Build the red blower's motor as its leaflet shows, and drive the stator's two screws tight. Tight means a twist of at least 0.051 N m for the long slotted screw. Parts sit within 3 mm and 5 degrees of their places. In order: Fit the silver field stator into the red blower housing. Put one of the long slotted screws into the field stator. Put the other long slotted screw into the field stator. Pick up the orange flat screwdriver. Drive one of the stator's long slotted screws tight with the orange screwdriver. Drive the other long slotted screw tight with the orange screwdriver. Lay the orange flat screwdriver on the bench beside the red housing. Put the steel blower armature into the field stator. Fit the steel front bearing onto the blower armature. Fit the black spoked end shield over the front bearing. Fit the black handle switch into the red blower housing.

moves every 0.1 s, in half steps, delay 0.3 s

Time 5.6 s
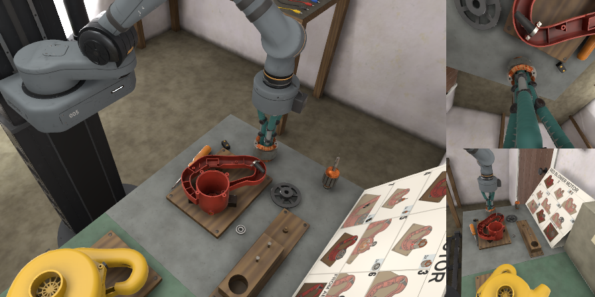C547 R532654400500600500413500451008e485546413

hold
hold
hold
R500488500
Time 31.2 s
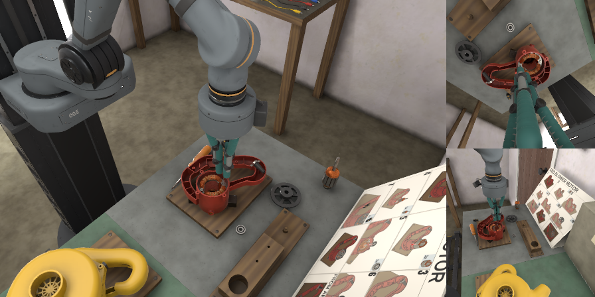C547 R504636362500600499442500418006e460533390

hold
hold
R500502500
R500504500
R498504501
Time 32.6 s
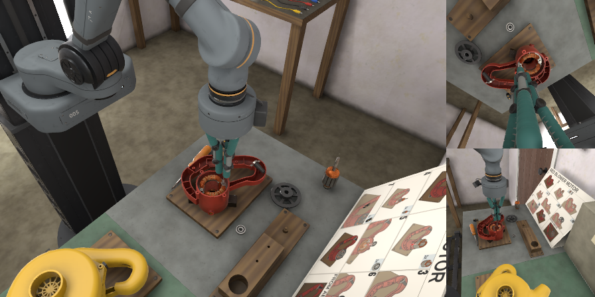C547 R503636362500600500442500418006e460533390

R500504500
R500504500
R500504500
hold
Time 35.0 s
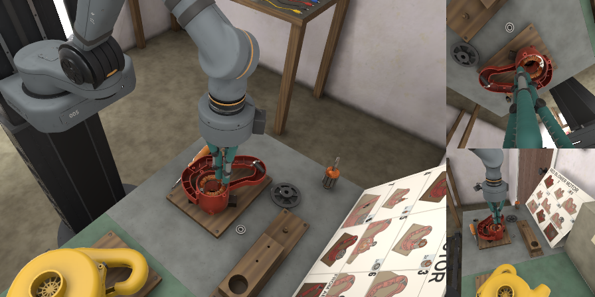C547 R503641362500600500442500418006e462534388

hold
hold
hold
hold
hold
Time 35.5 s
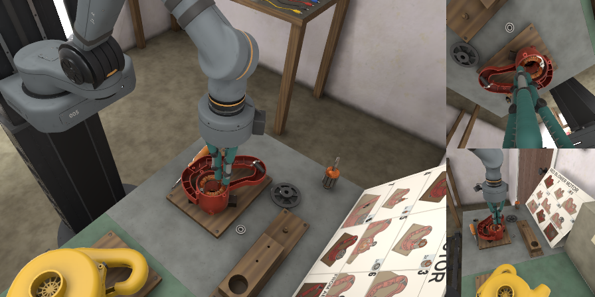C547 R503641362500600500442500418016e462534388

R496482509494492499500
R491466520486482497518
R481470545475462490500
R471488566469440489500
R464502585473424498500
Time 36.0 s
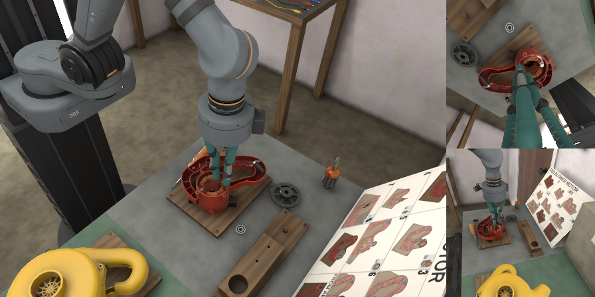C547 R503639363501600497446498416016e458532393

R462510590479418516500
R470516576479432537500
R481520559475450551500
R489520547471466556500
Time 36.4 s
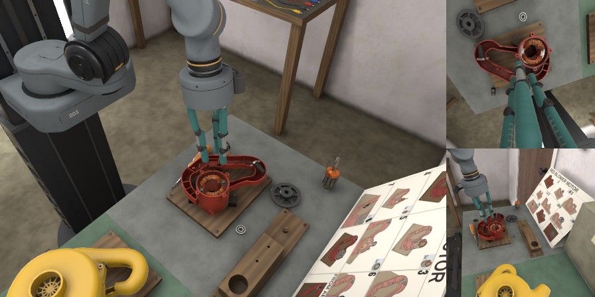C547 R497636379511597480489481403034e446526410

R491520539469476555500
R491522531468480551500
R492526529469484548500
R495528522474488538500
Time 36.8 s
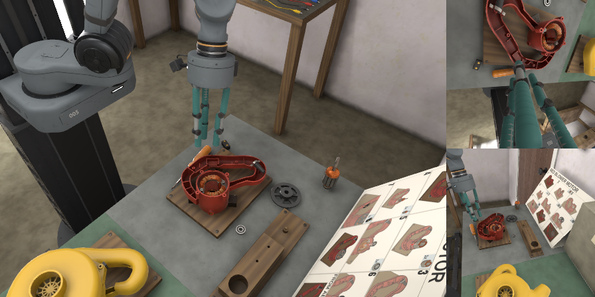C547 R493640391486591462532468411034e466532422

R497530514483492525500
R497520507490496511500
R497506502497498502500
hold
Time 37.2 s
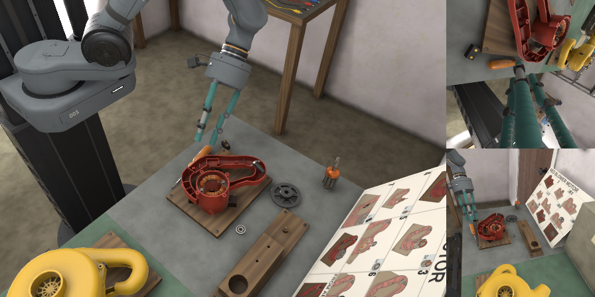C547 R492646397464573442552465422034e486546435

hold
R500522504500498500500
R499540510500496500500
R500542512
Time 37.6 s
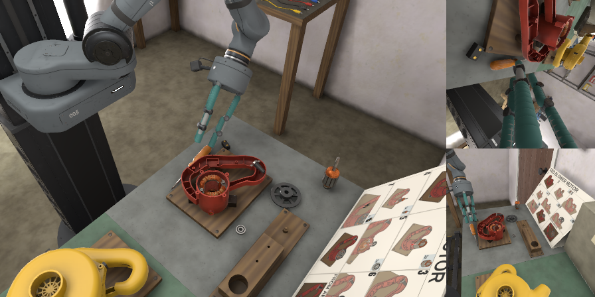C547 R491648397463571440555464424034e487547436

R500534507502498499500
R498524504502496499500
R497514502502494499500
R497508502500492500500
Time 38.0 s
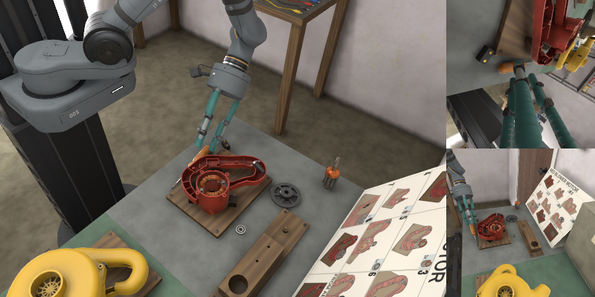C547 R491655399464570439556464425034e491552439

R497506502500492500500
R498510501
R500512500
hold
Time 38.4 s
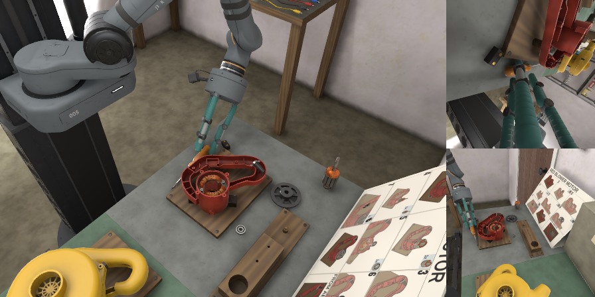C547 R491658400467570437560464428034e491553441

R500502500500500500483
hold
hold
hold
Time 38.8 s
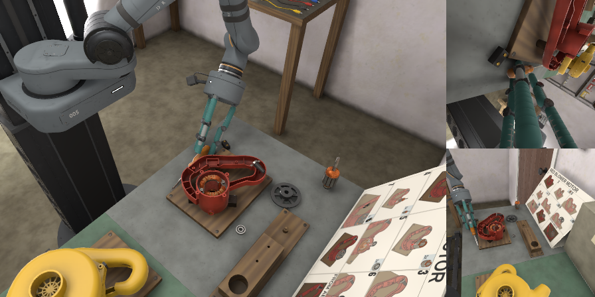C547 R491660400468570437560464429034e492554441

hold
hold
hold
hold
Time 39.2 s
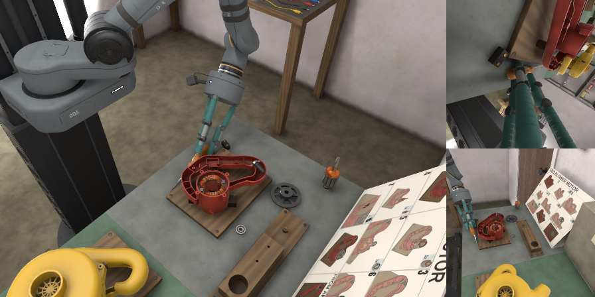C547 R491660400468571437560464429026e492554441

R500476500
R500448500503500501500
R503422501509498499500
R505410497516496499500
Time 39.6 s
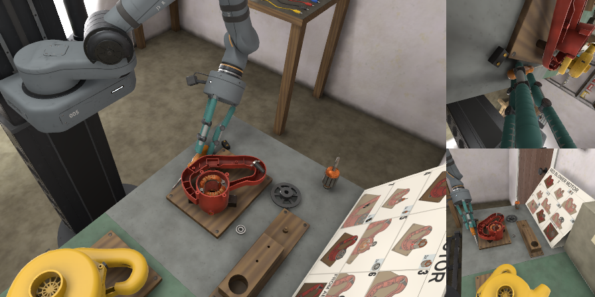C547 R491658400468571437560464429026e491553441

R510404494529492501500
R514402489539488499500
R517406482547486496500
R517414475552482493500e410462429
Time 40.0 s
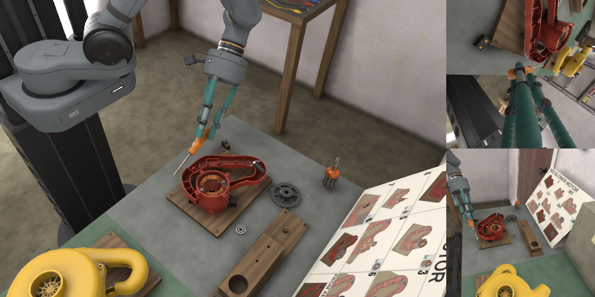C547 R492640399471579446563473427026e475537432

R516424469554480492500
R515432464552480489500
R513440456553480486500
R510450451554478485500
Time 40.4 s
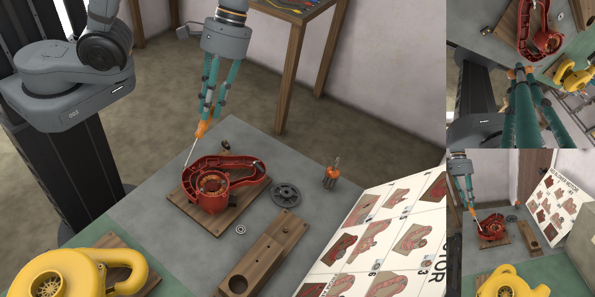C547 R495621395481595476572497430026e455528417

R507464448553480483500
R508474445549480481500
R506488454538484481500
R504500465526490486500
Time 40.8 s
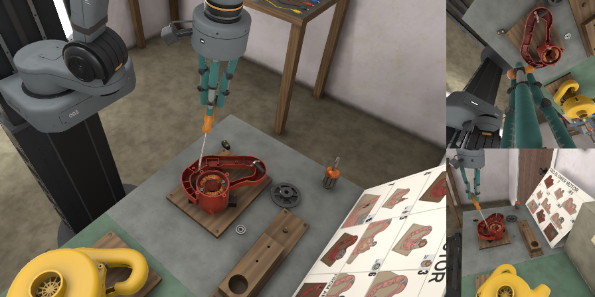C547 R497610385493599512582512444026e449528399

R501502483514496491500
hold
hold
hold
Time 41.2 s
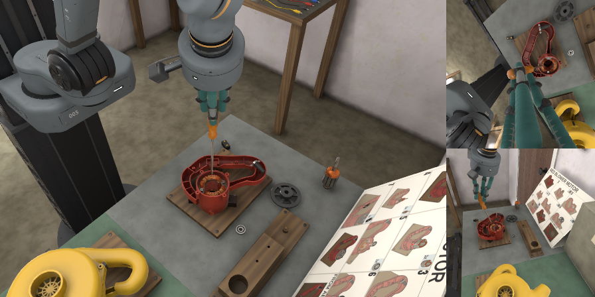C547 R497609377502594533588514455026e449530386

R501522490
R500544481502500499500
R499552477
R499548477498500497500
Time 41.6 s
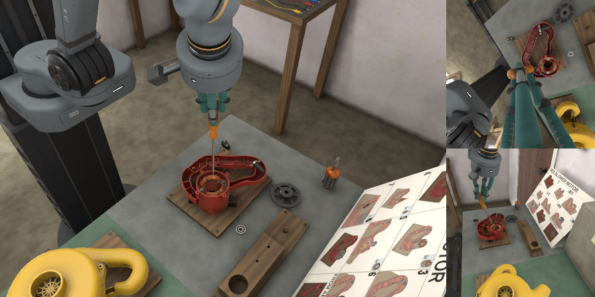C547 R497610376502595532588514455026e449530386

R500544481
R500540486494500499500
R501534490490500499500
R500528496490500499520
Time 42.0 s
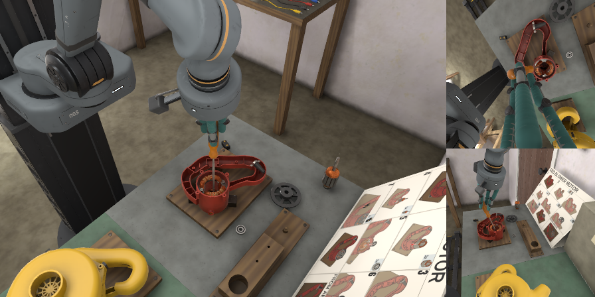C547 R497621372503594533588513455026e451532382

R501516497492500498500
hold
hold
hold
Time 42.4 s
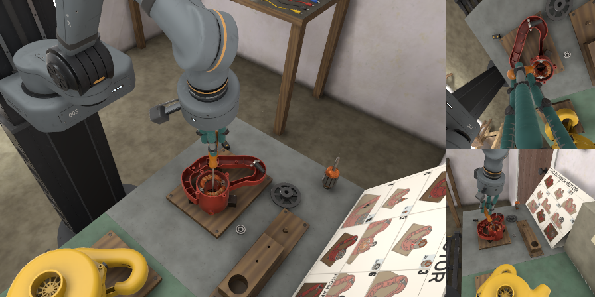C547 R497626371503596528588510454030e452532382

hold
hold
hold
hold
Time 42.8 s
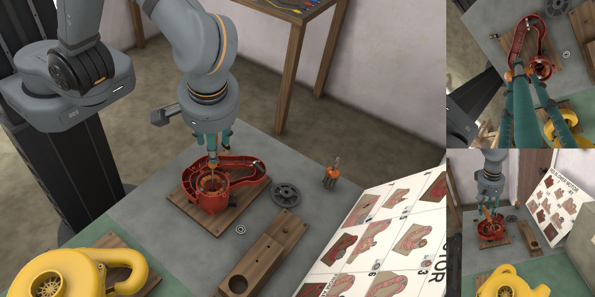C547 R497627371504596527588510454046e452532383

R498506501487500501500
R498510501475500502500
R499512506463500502500
R498514504458500501500
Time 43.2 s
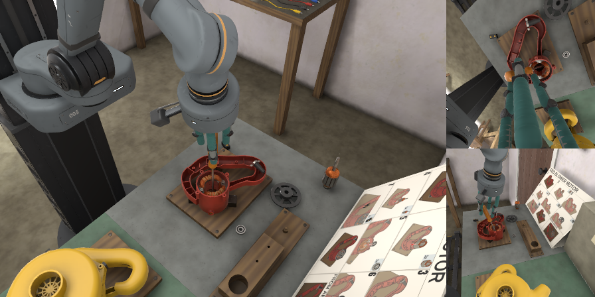C547 R497627370503597524588508454046e452531384

R498514504456500502500
R499512503454500503500
R499512503453500501500
R499512503453500501500
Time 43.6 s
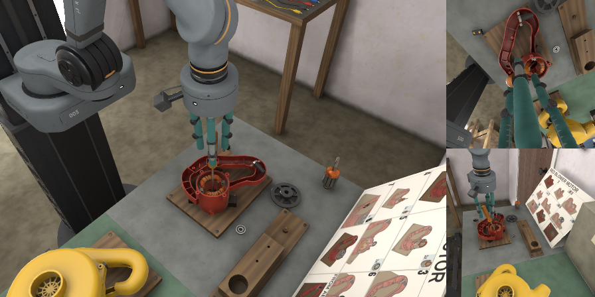C547 R497630371502600495588496453046e449528398

R498512504453500501500
R500510504456502502500
R500508504463502502500
R501506502471500502500
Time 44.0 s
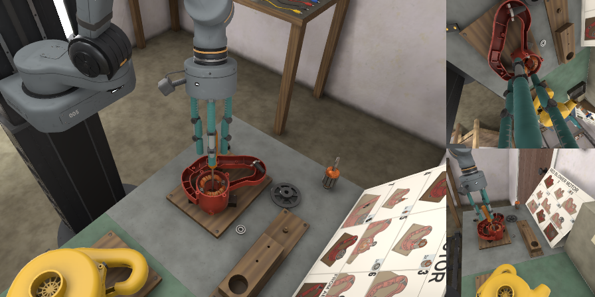C547 R497633372502593463588481457046e452527412

R500502500483500499500
hold
hold
R499500498
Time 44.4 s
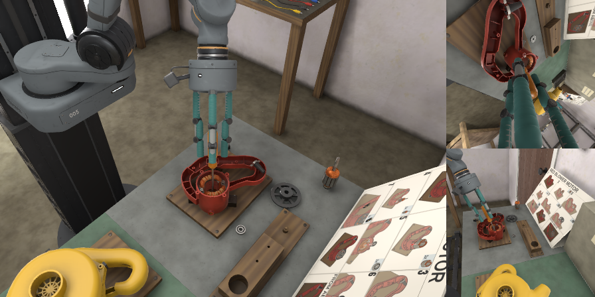C547 R497634373501583444588473461046e458529419

R500500500501500502500
R500492500506498498500
R497482499512498497500e465490496
R496478498514500496500
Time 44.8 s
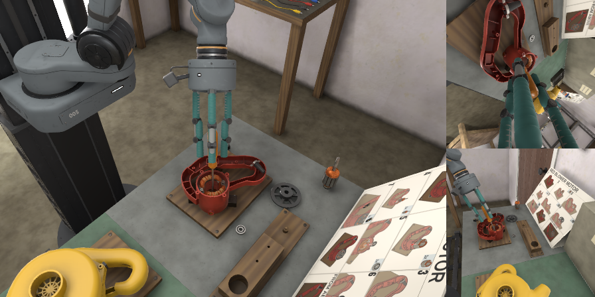C547 R497634373501583444588473461046e458529420

R500482500513498494488
R501490502508498497500
hold
hold
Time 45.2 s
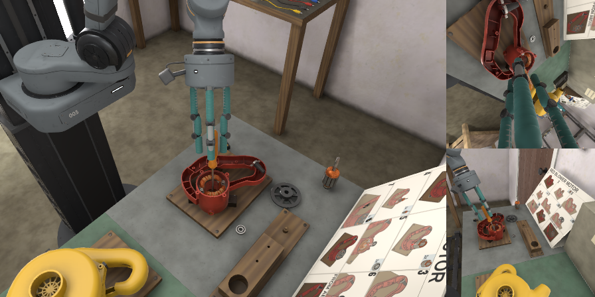C547 R497630373505588452587473460046e450527418

R500502500500500500476
hold
R500500500
hold
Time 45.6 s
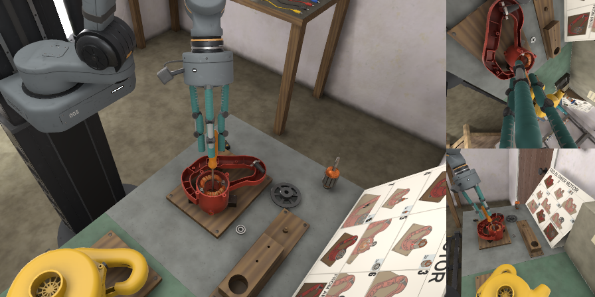C547 R497630373505588453588474459031e449527418

hold
hold
R500500500
hold
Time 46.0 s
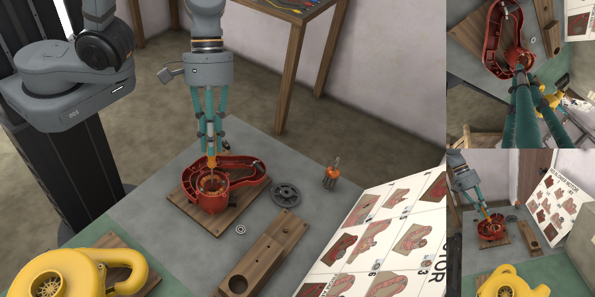C547 R497630373505588453588474459018e449527418

hold
R501482497505514497500
R503466493513526494500
R504458483523534492500
R502456470532538491500
R501456461540536492500
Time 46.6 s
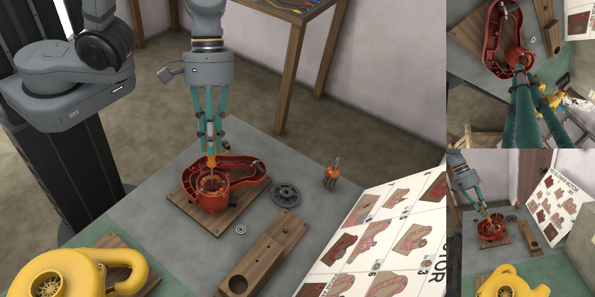C547 R497627373503589455584474453018e448527417

R506458461541534490500
R517460468538536493500
R527466478530534495500
R529484489518526498500
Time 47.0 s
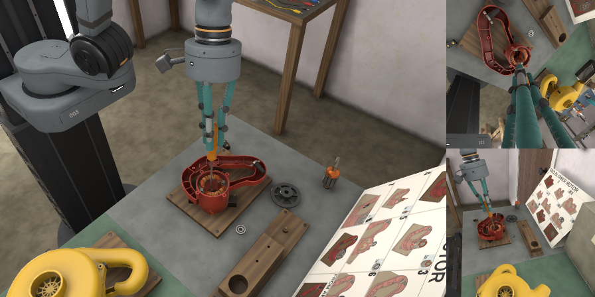C547 R497618366500598478567484428018e448527405

R524498497509518499500
R513504501
R504502500502502499500
hold
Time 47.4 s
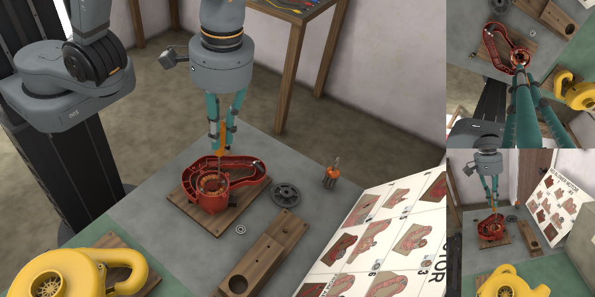C547 R502612362500600498549498413018e454530395

hold
R499500498499462498500
R499500498501422497500
R499500498502408499500
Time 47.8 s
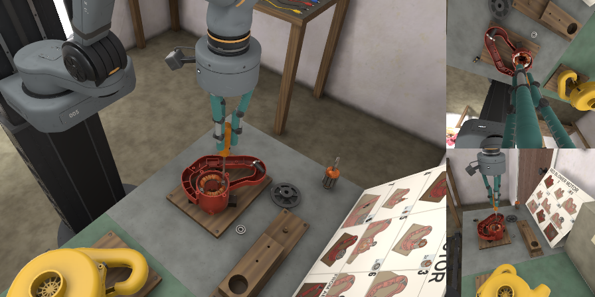C547 R503613362500600499547499412018e454530395

R499500498502406499500
R502500499500406500500
R500500500500406500500
R500500500502406499500
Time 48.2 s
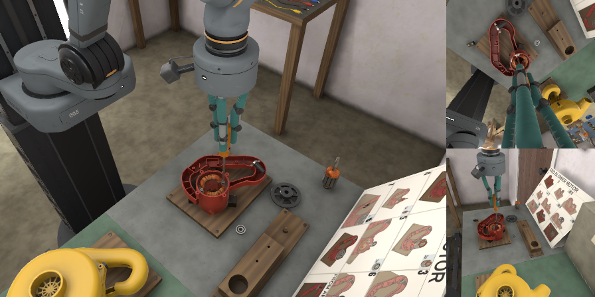C547 R503613362501600499586499449018e452530392

R500502500501414497500
R500504500501446497500
R500506500500488500500
R500504500501544502500
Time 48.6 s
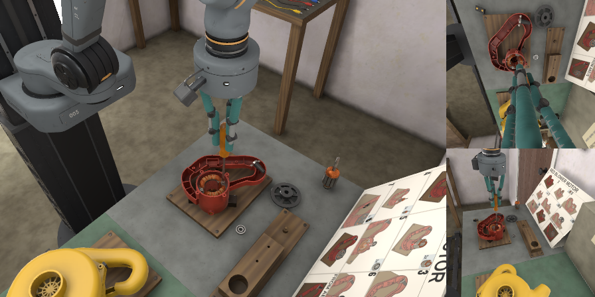C547 R503613362501600500599499516018e451530389

R500502500498588501500e509500518
R500502500498608501500
R501502502498612501500
R500502500500612500500
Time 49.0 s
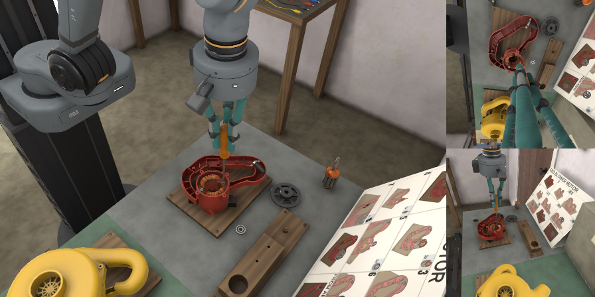C547 R503614362502600501600498509018e452530390

R500502500500612500500
R500502500501612502500
R503502501501612502500
R500502500500614500500
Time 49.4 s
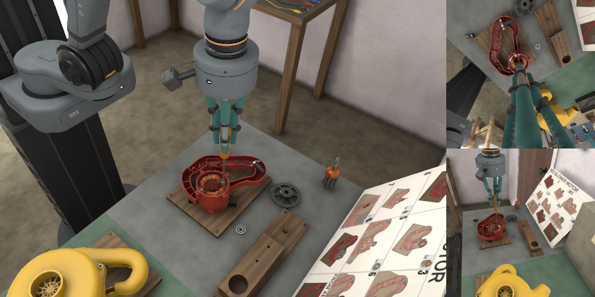C547 R503614362502600499573498432018e453530394

R500502500500612500500
R500502500500612500500
R503502501500612500500
R503502501498612501500e516506514
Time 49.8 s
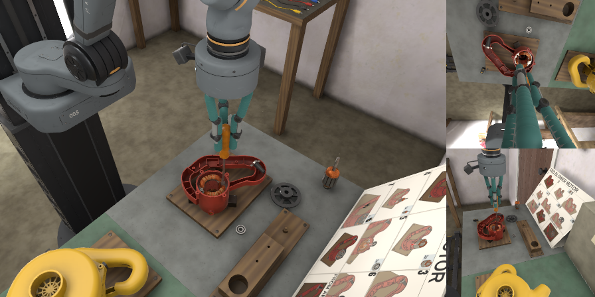C547 R503614362500600498499498400018e455530396

R502502499498612501500
R500502500500612500500
R500502500500612500500
R500502500500610500500
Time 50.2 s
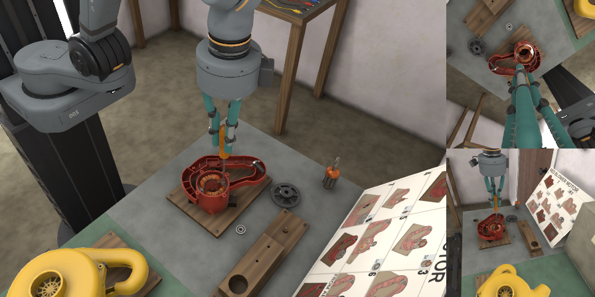C547 R503614362498600499425498434018e458532398

R503502501498610501500
R503502501498612501500
R502502499498612501500
R500502500500612500500
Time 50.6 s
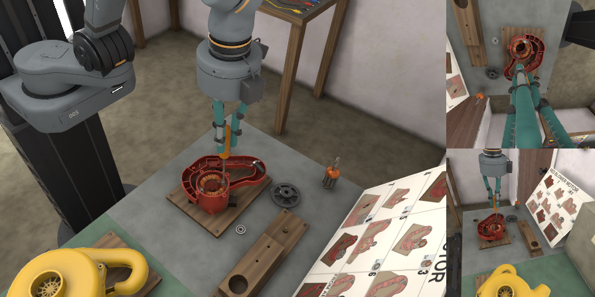C547 R503614362499600501401499511018e460533399

R500502500500612500500
R502502499498612501500
R502502499499612503500
R502502499501610502500
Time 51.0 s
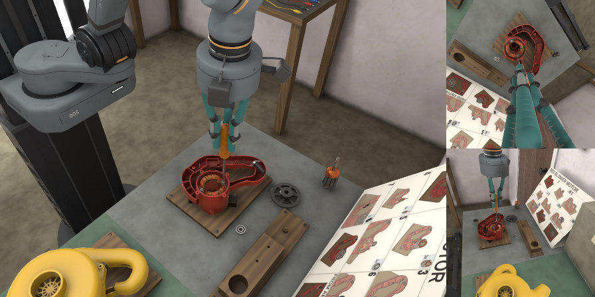C547 R503614362499600502443498582018e461534401

R500502500500610500500
R501502502498614501500
R501502502498606501500
R503502501501564502500
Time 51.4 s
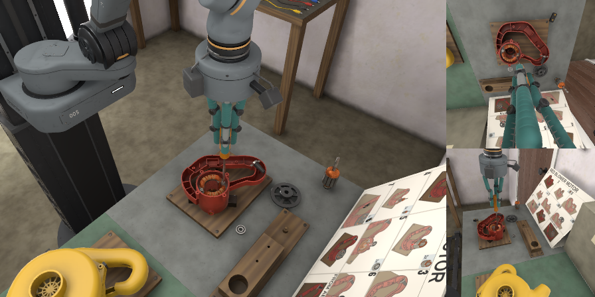C547 R503614362500600502522498598018e461535402

R502502499500524500500
hold
hold
R499498498500490500500
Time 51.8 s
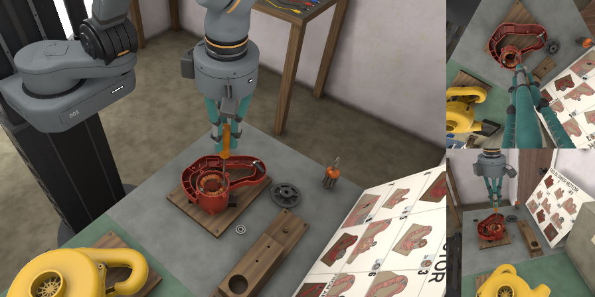C547 R503614362501600501574499568018e461535403

R499494498500476500500
R499494498500440500500
R500496500500404500500
R500498500502386499500e501498494
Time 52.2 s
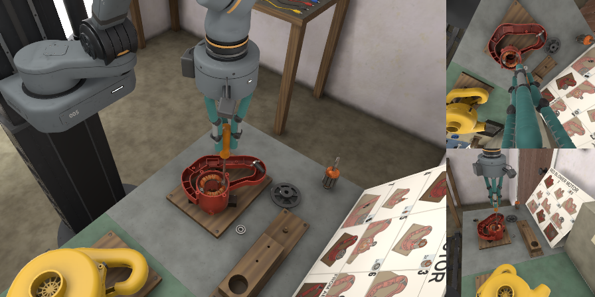C547 R503614362501600501571499571018e461535403

R500500500502384499500
R500500500501384497500
R499500498499384498500
R499498498500384500500
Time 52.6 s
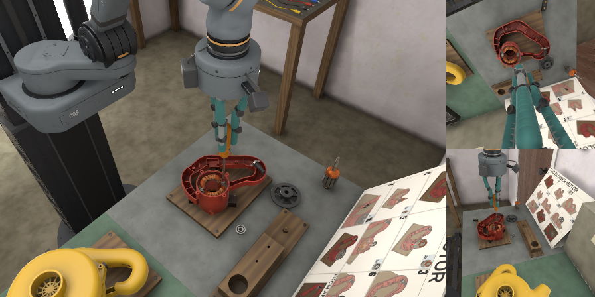C547 R503613362500600502508498600018e461534402

R500500500502384499500
R501500502502384499500
R500500500502384499500
R500500500502384499500
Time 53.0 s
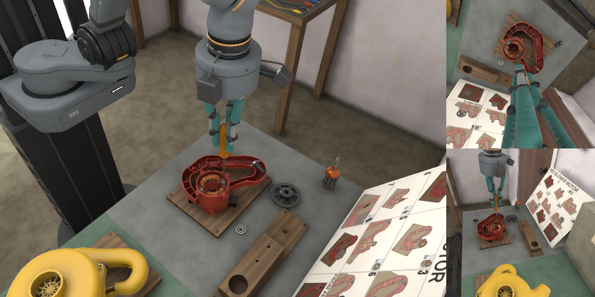C547 R503613362499600500429499570018e460533400

R500500500502384499500
R500500500501384497500
R498500501501384497500
R498500501502384499500
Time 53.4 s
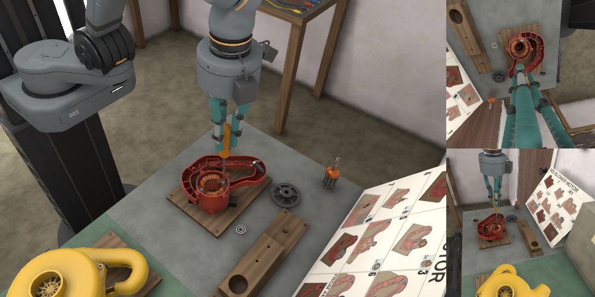C547 R503613362499600500400499491018e459532399

R499498498500384500500
R499500498500384500500
R500500500502384499500e494500494
R500500500502384499500
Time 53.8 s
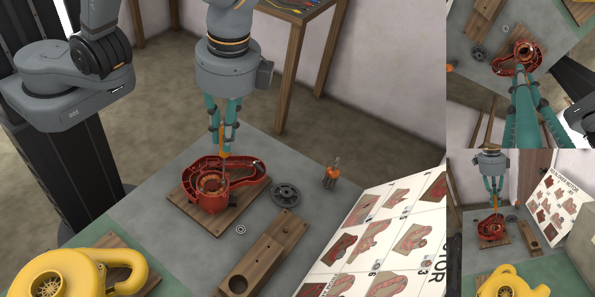C547 R503613362500600499443499418018e456530397

R500500500502384499500
R500500500500384500500
R500500500500384500500
R500500500502382499500
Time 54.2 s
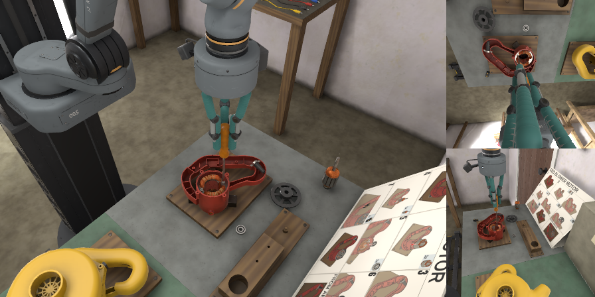C547 R503613362501600499526499403018e454530395

R500500500502384499500
R499500498501384497500
R500500500501390497500
R500502500502432499500
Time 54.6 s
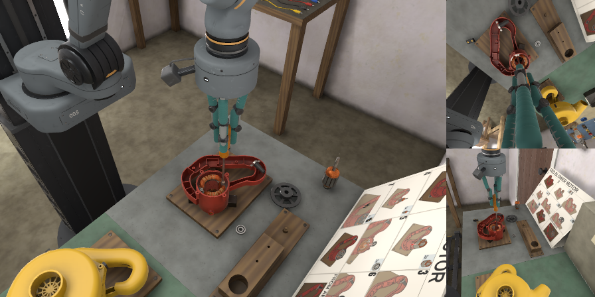C547 R503613362501600500591499458018e453530392

R500506500500484500500
R500506500500542500500
R501502502498588501500
R501502502498610501500
